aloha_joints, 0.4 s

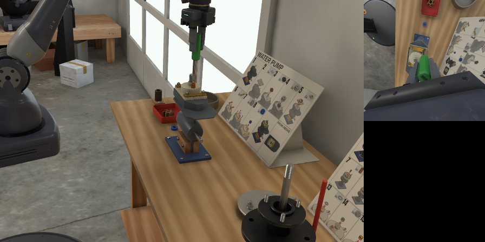R joints 14 42 45 0 93 -121, 603 -134 344, -1 0 -100, 96 29 -1, 25. Torso joints 501. Base. Camera -101 -1210 700, 47 77 -43, 86 -51 4
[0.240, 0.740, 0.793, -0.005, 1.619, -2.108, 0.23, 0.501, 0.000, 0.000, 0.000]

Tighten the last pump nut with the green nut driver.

[0.242, 0.743, 0.787, 0.001, 1.621, -1.157, 0.00, 0.501, 0.000, 0.000, 0.000]
